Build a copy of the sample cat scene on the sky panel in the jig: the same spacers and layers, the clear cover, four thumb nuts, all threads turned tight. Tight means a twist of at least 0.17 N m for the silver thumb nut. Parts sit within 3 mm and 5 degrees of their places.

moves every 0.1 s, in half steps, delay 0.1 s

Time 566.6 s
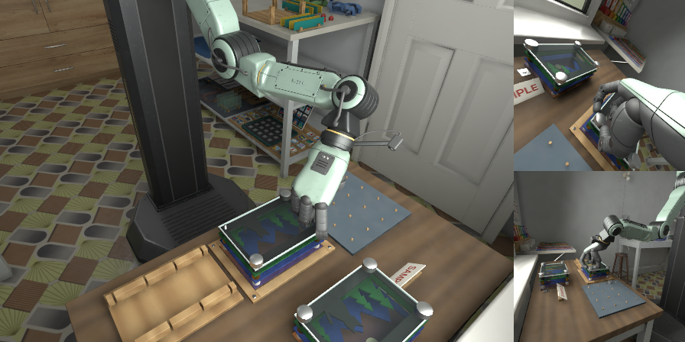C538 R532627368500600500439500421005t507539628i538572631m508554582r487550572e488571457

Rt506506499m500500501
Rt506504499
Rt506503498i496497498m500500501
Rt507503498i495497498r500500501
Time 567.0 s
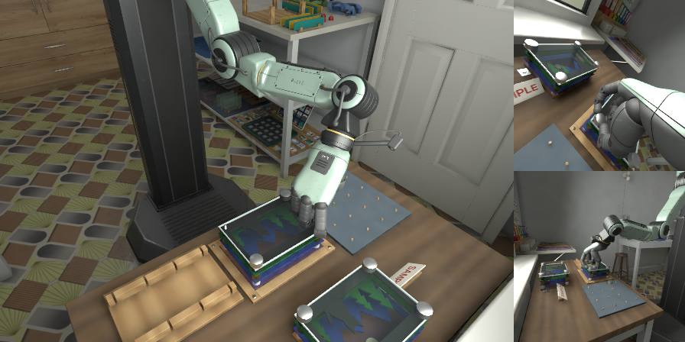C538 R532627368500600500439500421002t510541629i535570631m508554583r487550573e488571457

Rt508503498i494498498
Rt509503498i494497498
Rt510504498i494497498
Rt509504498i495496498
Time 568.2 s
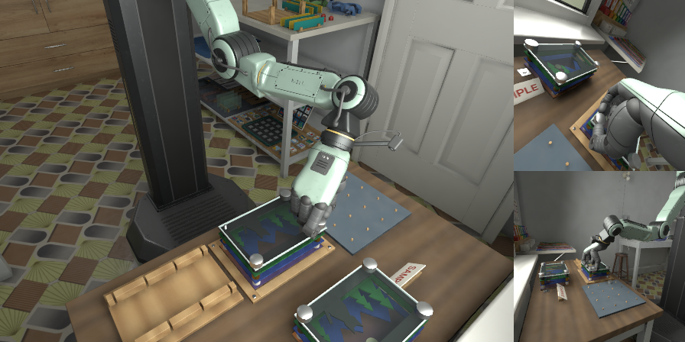C538 R532627368500600500439500421013t518534628i528579631m508554584r487550574e488571457

Rt491505500i507494500
Rt499507500i501493499
Rt504508499i496492498
Rt506507499i496493498
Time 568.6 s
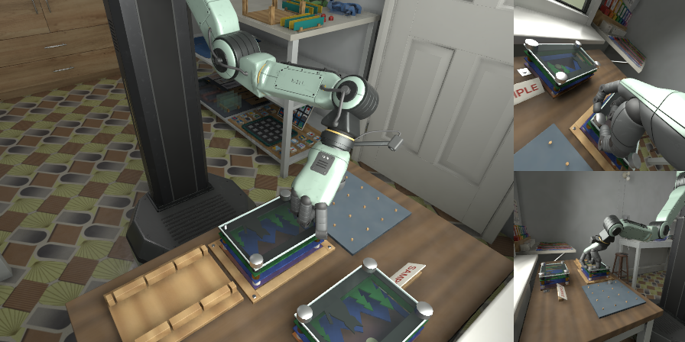C538 R532627368500600500439500421003t508540629i537570630m508554584r487550574e488571457

Rt505504499i496496499
Rt506503498
Rt507503498i496497498
Rt508503498i495497497
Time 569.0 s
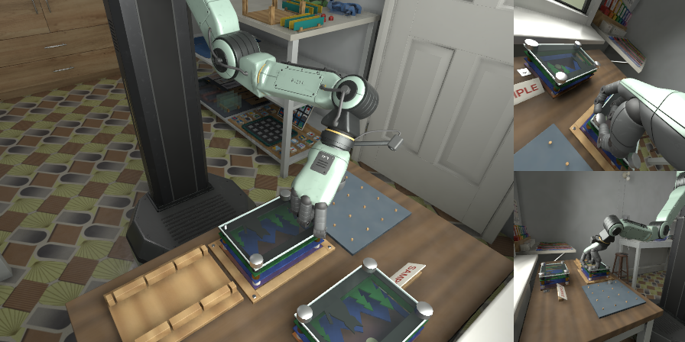C538 R532627368500600500439500421003t510540629i535570631m508554584r487550574e488571457

Rt509503498i494498497
Rt509503498i493497498
Rt509504498i494496498
Rt508505498i496495498
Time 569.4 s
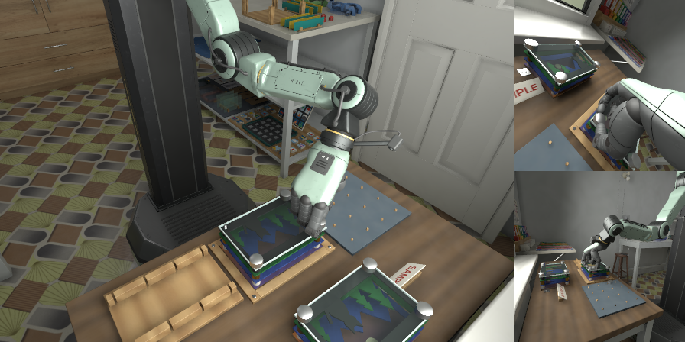C538 R532627368500600500439500421008t517537629i527574631m508554584r487550574e487571457

Rt507505497
Rt503499499i499501500
Rt502498499i499504500
Rt500498499
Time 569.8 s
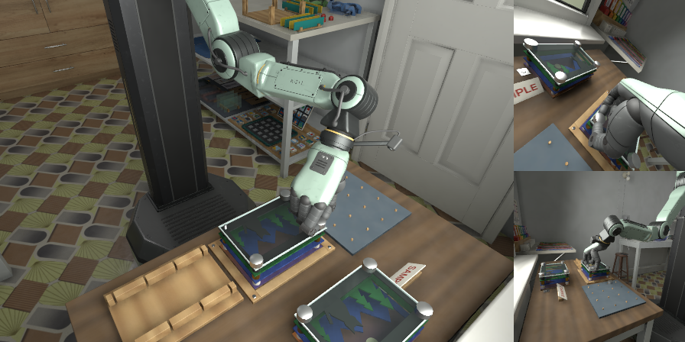C538 R532627368500600500439500421010t523535629i523576631m508554584r487550574e487571457

Rt495499499i505502499
Rt488501500i511498499
Rt485503501i514495500
Rt488505500i509494500
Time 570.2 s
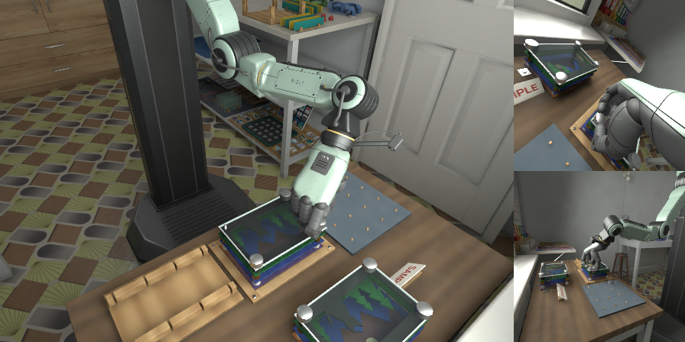C538 R532627368500600500439500421012t515535628i532577631m508554584r487550574e488571457

Rt495506500i503494500
Rt502507499i497493499
Rt506508499i496492498
Rt506505499i496495498
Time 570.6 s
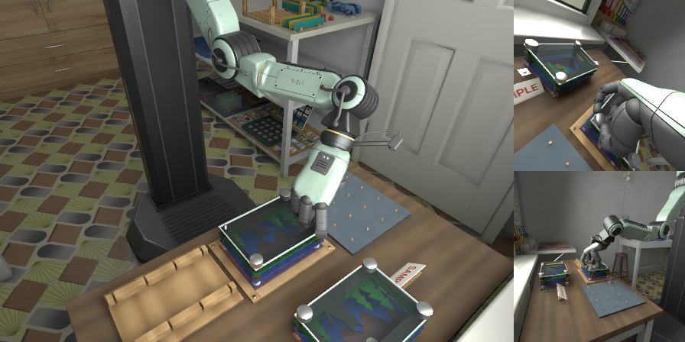C538 R532627368500600500439500421002t508541628i536570631m508554584r487550574e488571457

Rt506503499
Rt506503498i495497497
Rt508502498i495497497
Rt509503498i494497497
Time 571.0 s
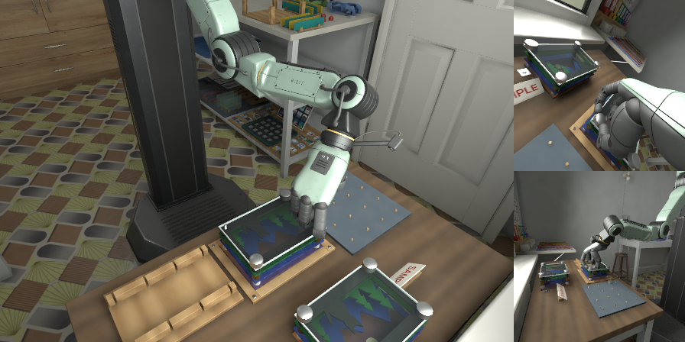C538 R532627368500600500439500421004t511540629i534571631m508554584r487550574e488571457

Rt509503498i494496498
Rt509504498i494496498
Rt508504497i495495497
Rt507505497
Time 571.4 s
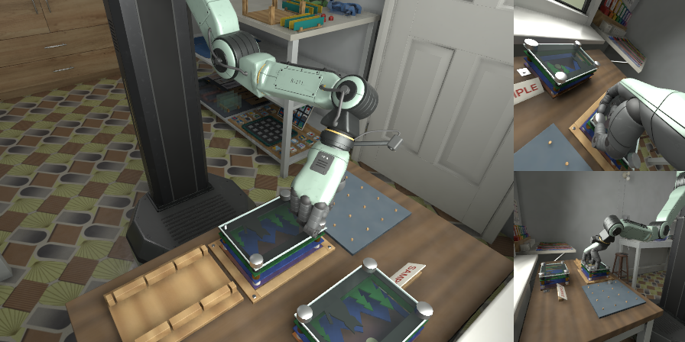C538 R532627368500600500439500421008t519537629i526575632m508554584r487550574e487571457

Rt504499499i499500499
Rt502498500i499503500
Rt501497500i499504500
Rt497498500i503503500
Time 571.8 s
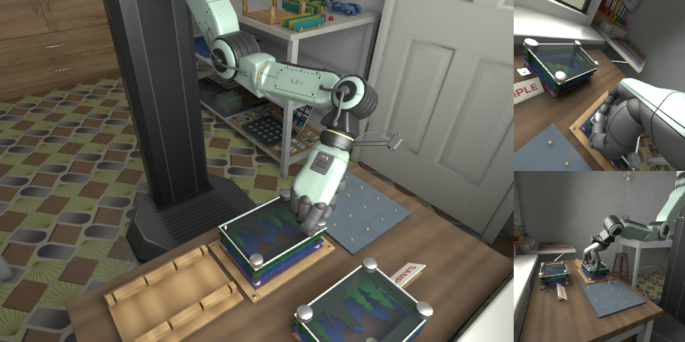C538 R532627368500600500439500421012t523535629i523577631m508554584r487550574e487571457

Rt491500500i509500500
Rt485502500i513496500
Rt486505500i512494500
Rt493505499i506493499
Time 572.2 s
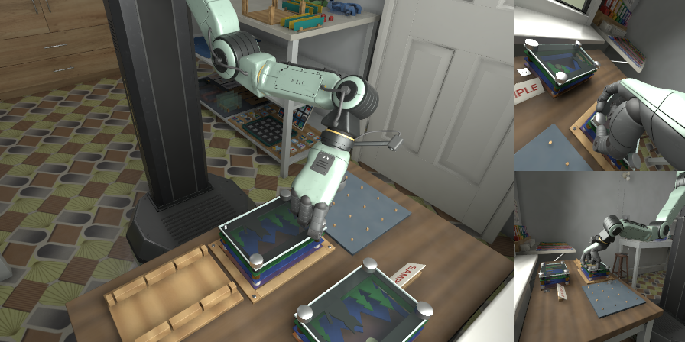C538 R532627368500600500439500421011t511535629i535577631m508554584r487550574e488571457

Rt500507499i499493498
Rt505508499i496492498
Rt506506499i495494498
hold
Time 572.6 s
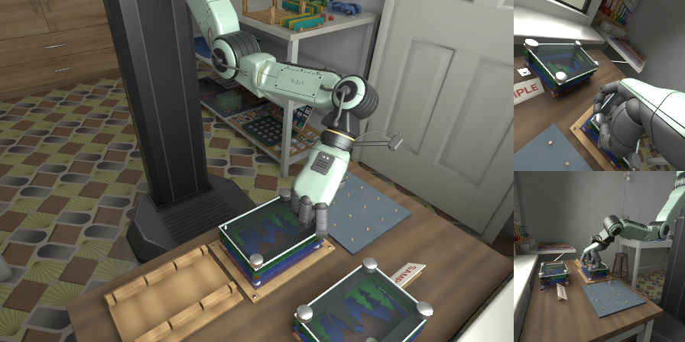C538 R532627368500600500439500421001t509541629i536569630m508554584r487550574e488571457

Rt506503498i496497498
Rt507503499i495497498
Rt508503498i494497498
Rt509503498i494497498
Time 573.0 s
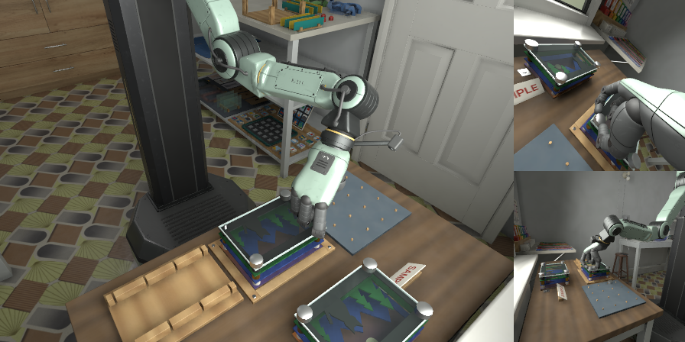C538 R532627368500600500439500421005t512539629i533572631m508554584r487550574e488571457

Rt509504497i494496497
Rt509504497i495495497
Rt508505497
Rt504499500i498500500
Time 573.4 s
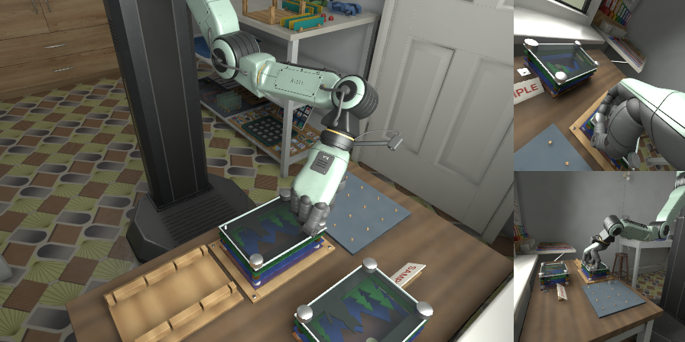C538 R532627368500600500439500421008t521537629i525575631m508554584r487550574e487571457

Rt502498500i499502500
Rt501497499i499504499
Rt499498499i501503499
Rt493500500i506501500
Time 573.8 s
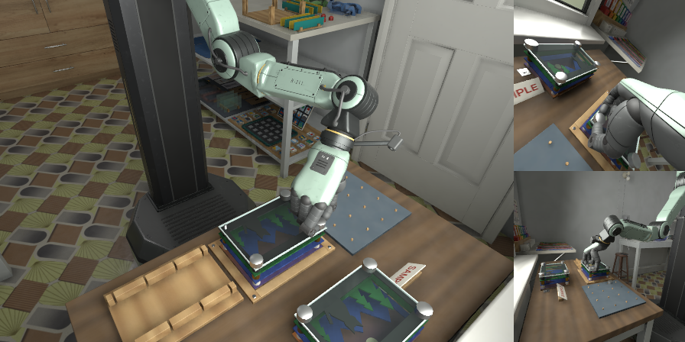C538 R532627368500600500439500421013t523534628i523578631m508554584r487550574e487571457

R500500500t487502500i511497500
Rt485504500i513494500
Rt490505500i508494500
Rt497506500i502494500
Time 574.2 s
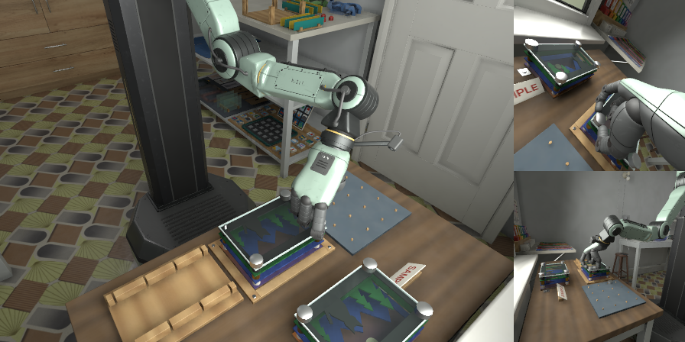C538 R532627368500600500439500421009t509536628i536575631m508554584r487550574e488571457

Rt503507499i497493498
Rt506507499i496493498
Rt506505499i496495498
Rt506503499
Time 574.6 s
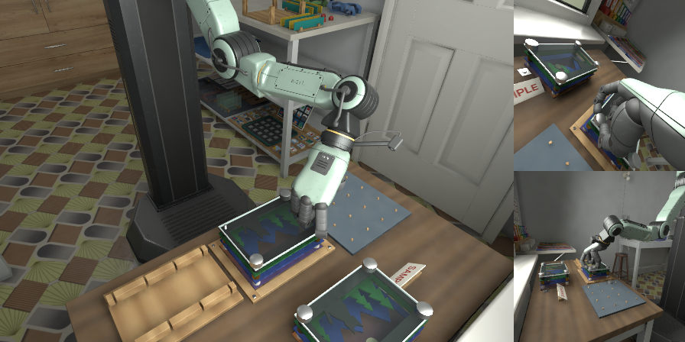C538 R532627368500600500439500421001t509541629i536569631m508554584r487550574e488571457

Rt507503498i496497498
Rt508502498i495497498
Rt509503498i494498498
Rt509503498i493497498
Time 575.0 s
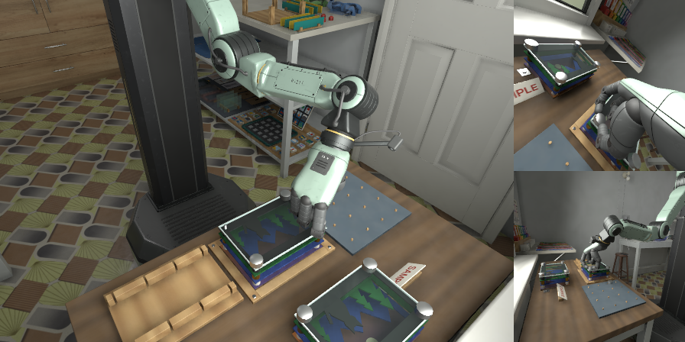C538 R532627368500600500439500421005t513538629i532572631m508554584r487550574e488571457

Rt509504497i494496497
Rt508505497i495495497
Rt507505497
Rt503499500i499501500
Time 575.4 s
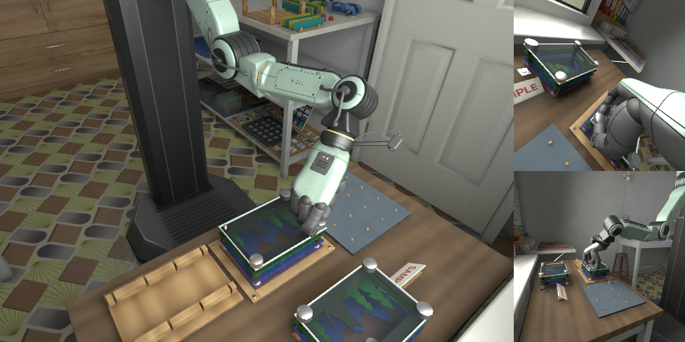C538 R532627368500600500439500421009t521537629i524575631m508554584r487550574e487571457

Rt502498500i500504500
Rt501497499
Rt496498499i504502499
Rt489500500i509499500
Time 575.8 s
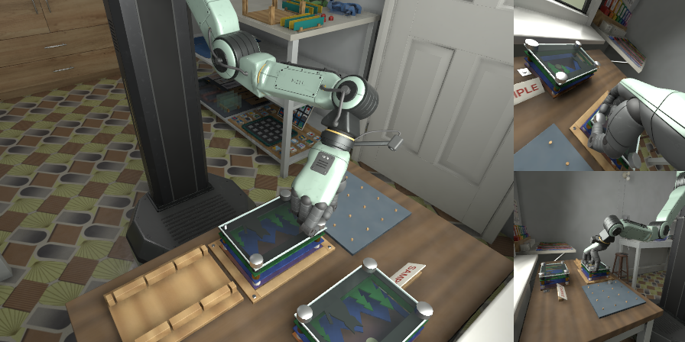C538 R532627368500600500439500421013t523534628i524579631m508554584r487550574e488571457

Rt485503500i513495500
Rt487505500i511494500
Rt495506500i505494499
Rt501507499i498493498
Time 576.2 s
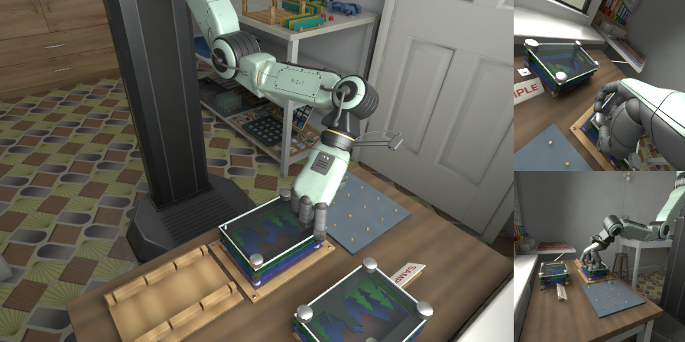C538 R532627368500600500439500421007t507537628i538574631m508554584r487550574e488571457

Rt505508499i495492498
Rt506505499
Ri497496499
Rt506503498i496497498
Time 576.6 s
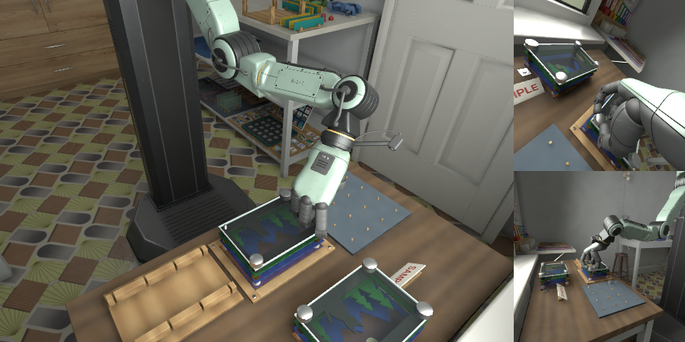C538 R532627368500600500439500421002t509541629i536569631m508554584r487550574e488571457

R500502500t507503498i495497498
Rt508502498i494498498
Rt510503498i494497498
Rt510504498i494497498
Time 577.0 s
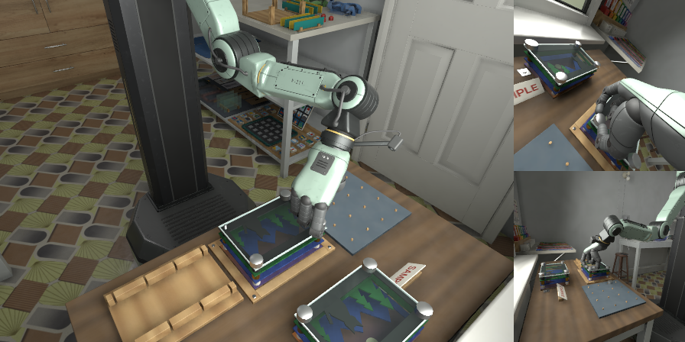C538 R532627368500600500439500421006t514538629i531573631m508554584r487550574e488571457

Rt509504498i495495498
Rt507505498
Rt504499499i498500499
Rt503498499i499503499
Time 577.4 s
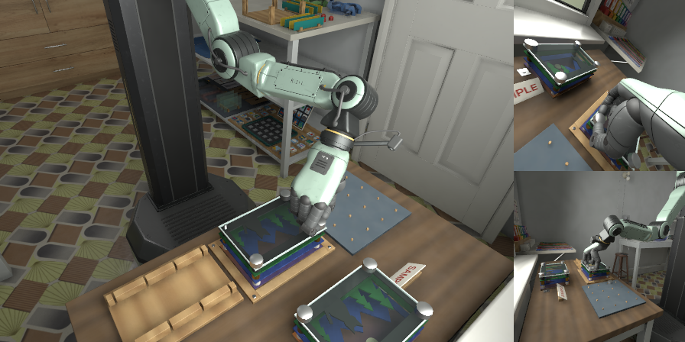C538 R532627368500600500439500421009t522536629i524575632m508554584r487550574e487571457

Rt502498499i499504499
Rt498498500i501503500
Rt491500500i507500500
Rt486502500i513497500
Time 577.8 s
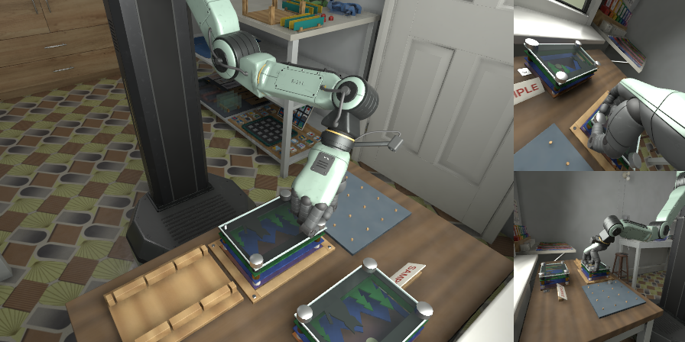C538 R532628368500600500439500421014t522534629i524579631m508554584r487550574e488571457

Rt486504500i513494500
Rt491505500i507494500
Rt499506499i501493499
Rt504508499i496493498
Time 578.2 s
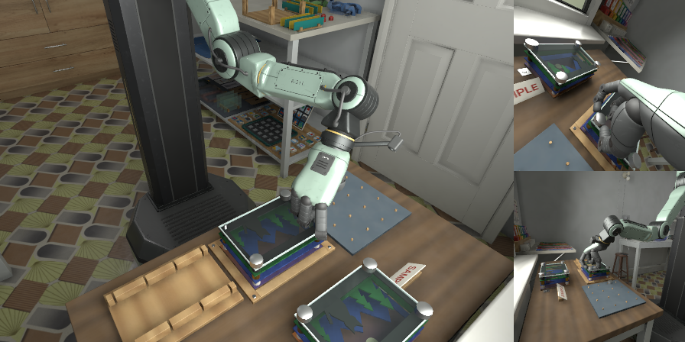C538 R532627368500600500439500421006t507538629i538573631m508554584r487550574e488571457

Rt505507499i495493498
Rt505504500
Rt506503499i496496498
Rt507503498i496497498
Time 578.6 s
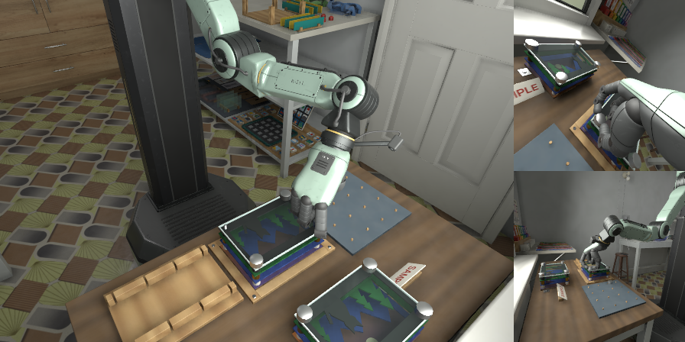C538 R532627368500600500439500421002t509541629i535570631m508554584r487550574e488571457

Rt508502498i494497498
Rt509503498i494497498
Rt510503498i494497498
Rt509504497i494496497
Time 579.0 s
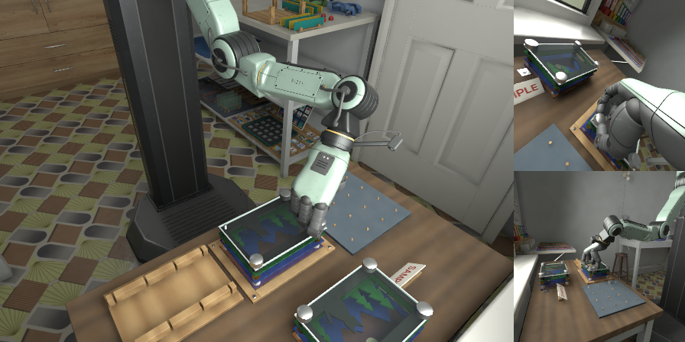C538 R532627368500600500439500421007t515538629i529573632m508554584r487550574e488571457

Rt508505497
Rt506505497
Rt503499500i500501500
Rt502497500i500504500
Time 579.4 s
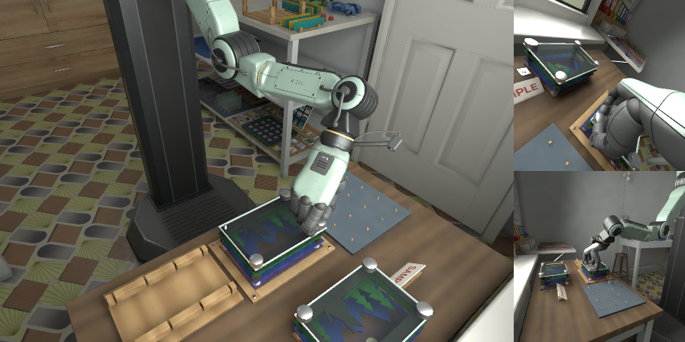C538 R532628368500600500439500421009t523536629i523575631m508554584r487550574e487571457

Rt500497500
Rt494499499i505502499
Rt488501500i511498500
Rt485504500i514495500
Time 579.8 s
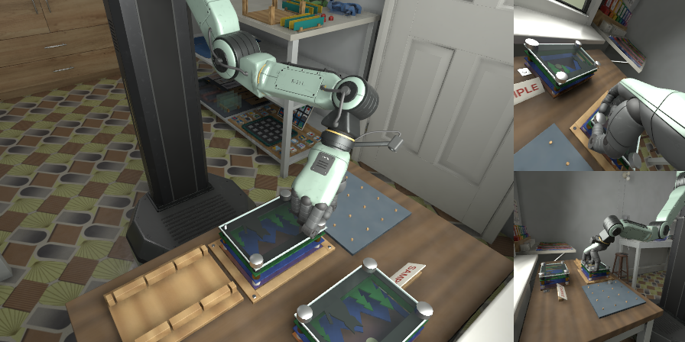C538 R532628368500600500439500421014t520534628i527579631m508554584r487550574e488571457

Rt488505500i509494500
Rt496506499i503494499
Rt502507499i497493498
Rt505508499i495492498
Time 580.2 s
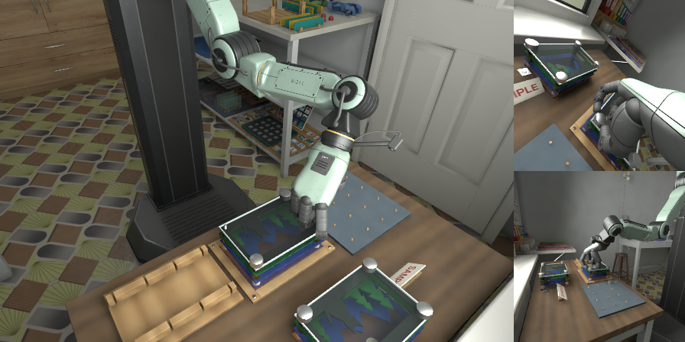C538 R532627368500600500439500421004t507540628i538572631m508554584r487550574e488571457

Rt506505500
Rt506504499i497496499
Rt507503498i496497498
Rt507502498i494497498
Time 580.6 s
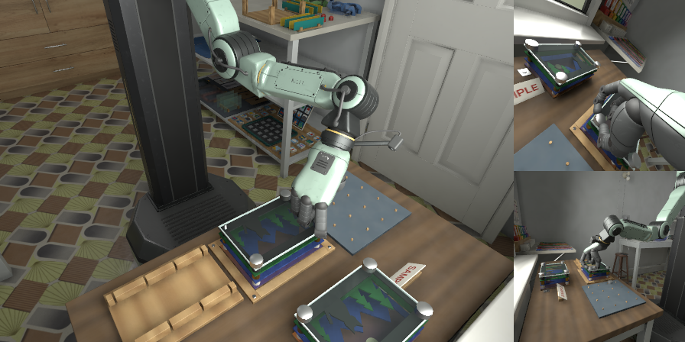C538 R532627368500600500439500421002t510541629i535570631m508554584r487550574e488571457

Rt508503498i493497497
Rt509503497i494497497
Rt509504497i494496497
Rt508505497
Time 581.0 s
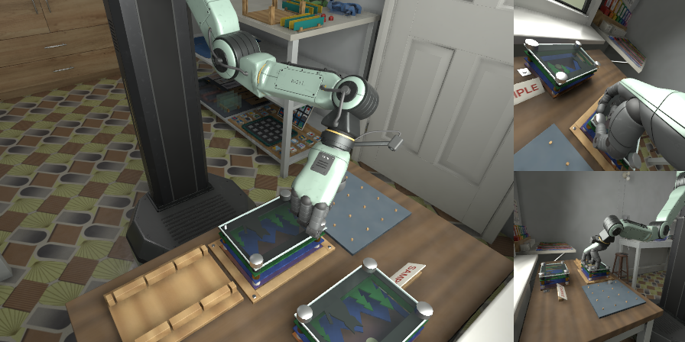C538 R532627368500600500439500421008t517537629i528575632m508554584r487550574e488571457

Rt506505498
Rt503499500i499500500
Rt502498500i499503500
Rt501497499i499504499
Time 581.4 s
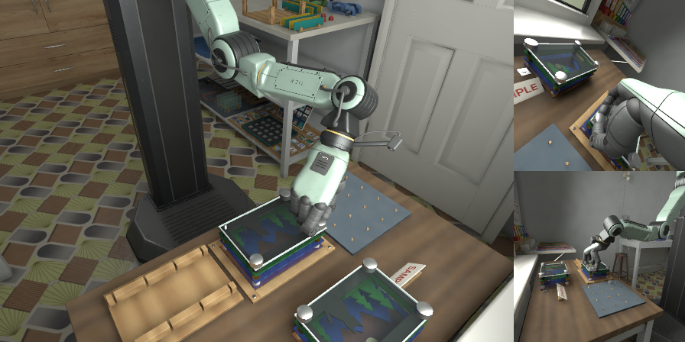C538 R532627368500600500439500421010t523536629i524576631m508554584r487550574e487571457

Rt497498499i502503499
Rt490500500i508500500
Rt486503500i513496500
Rt486505500i512494500
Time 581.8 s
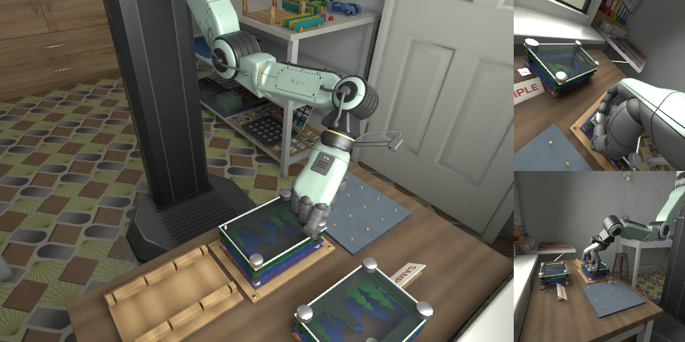C538 R532627368500600500439500421013t516534629i529579631m508554584r487550574e488571457

Rt493505500i506494500
Rt500506499i500493499
Rt505508499i496492498
Rt506506499i495494498
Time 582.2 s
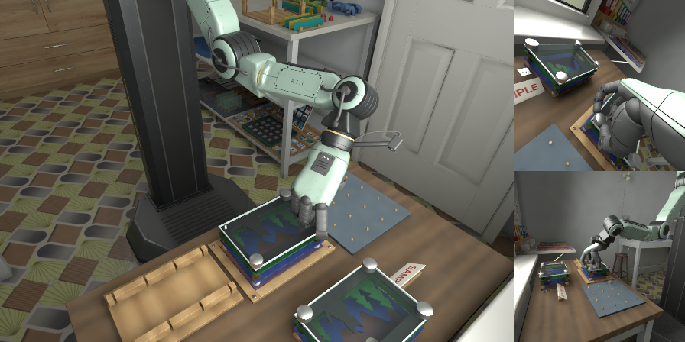C538 R532627368500600500439500421003t508540628i537570630m508554584r487550574e488571457

hold
Rt506503499
Rt507503498i496497498
Rt508502498i494497498
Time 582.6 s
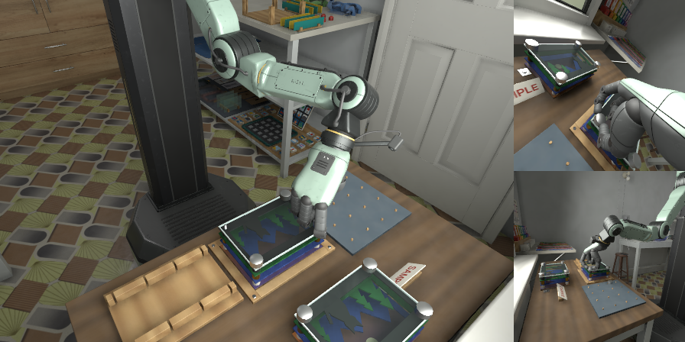C538 R532627368500600500439500421003t510540629i535570631m508554584r487550574e488571457

Rt509503498i493497498
Rt509504498i493497498
Rt509504497i495495497
Rt508505497i497495497
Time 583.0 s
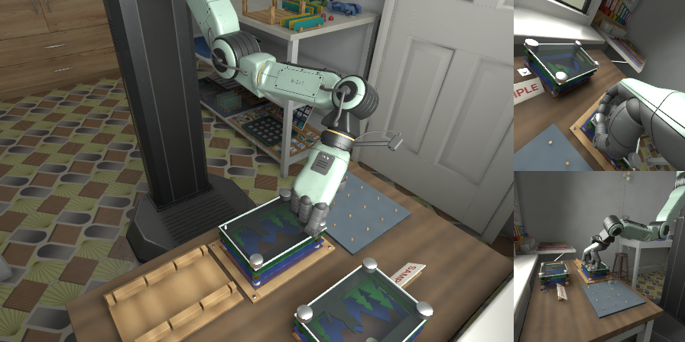C538 R532627368500600500439500421008t518537629i526575632m508554584r487550574e488571457

Rt504499499i498500499
Rt502498500i499502500
Rt501497500i499504500
Rt499498500i501503500
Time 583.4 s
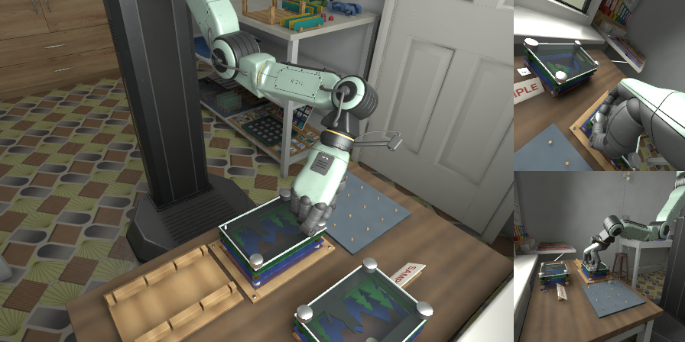C538 R532627368500600500439500421011t523535629i523577631m508554584r487550574e487571457

Rt493499500i506501500
Rt487502500i512497500
Rt485504500i513494500
Rt490505499i508494499
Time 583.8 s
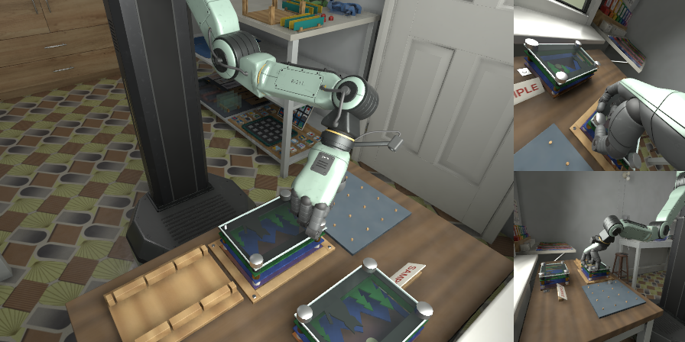C538 R532627368500600500439500421012t513534629i533577631m508554584r487550574e488571457

Rt498506499i502494499
Rt504507499i497493498
Rt506508499i496492498
Rt505505499i496495498
